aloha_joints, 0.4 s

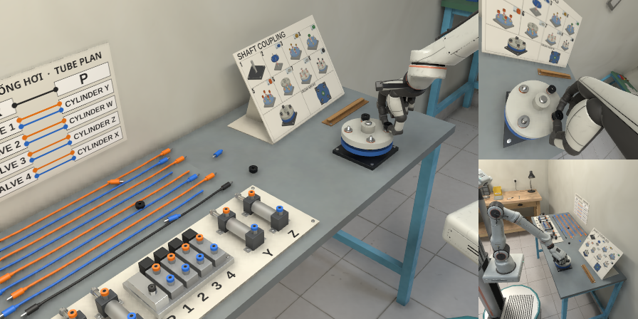R joints -10 0 136 -66 26 80, 535 30 78, 0 0 -100, 92 -40 0, 9, tips 22 44 155, 27 85 156, 9 63 99, -14 59 88, -31 57 79. Torso joints 516. Base. Camera -411 1035 880, 73 -39 -56, -50 -87 -4
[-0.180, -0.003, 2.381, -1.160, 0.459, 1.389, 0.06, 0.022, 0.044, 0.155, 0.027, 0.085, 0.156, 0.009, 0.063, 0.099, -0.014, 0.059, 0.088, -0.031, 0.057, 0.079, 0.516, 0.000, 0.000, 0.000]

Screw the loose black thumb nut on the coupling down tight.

[-0.182, -0.001, 2.380, -1.163, 0.461, 1.392, 0.12, 0.023, 0.039, 0.155, 0.027, 0.090, 0.155, 0.009, 0.063, 0.099, -0.014, 0.059, 0.087, -0.031, 0.057, 0.079, 0.516, 0.000, 0.000, 0.000]
